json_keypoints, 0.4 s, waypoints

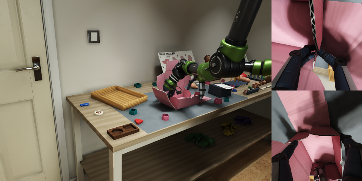R 514 -94 871, 20 9 -98, -97 18 -19, 116, tips 0 -61 147, 12 62 148, -12 81 144. L 566 106 846, 40 -16 -91, 4 99 -15, 0, tips 0 7 144, 12 -6 147, -12 -7 145. Base. Camera -257 910 1277, 78 -54 -32, -56 -83 3
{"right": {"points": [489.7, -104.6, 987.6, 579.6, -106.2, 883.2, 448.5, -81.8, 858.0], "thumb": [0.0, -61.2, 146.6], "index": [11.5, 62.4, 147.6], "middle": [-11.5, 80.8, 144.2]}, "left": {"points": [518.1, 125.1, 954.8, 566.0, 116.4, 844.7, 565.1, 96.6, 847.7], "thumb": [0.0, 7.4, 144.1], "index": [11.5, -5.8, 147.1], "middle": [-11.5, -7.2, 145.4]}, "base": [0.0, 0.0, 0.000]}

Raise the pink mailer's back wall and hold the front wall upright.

{"right": {"points": [489.7, -105.3, 981.0, 572.5, -106.2, 873.0, 447.8, -82.9, 853.5], "thumb": [0.0, -61.7, 147.0], "index": [11.5, 62.6, 146.6], "middle": [-11.5, 70.4, 146.8]}, "left": {"points": [519.1, 125.6, 955.2, 566.3, 116.9, 844.8, 565.5, 97.1, 847.9], "thumb": [0.0, -12.0, 133.8], "index": [11.5, 16.2, 134.1], "middle": [-11.5, 9.5, 137.2]}, "base": [-0.1, 0.0, 0.000]}
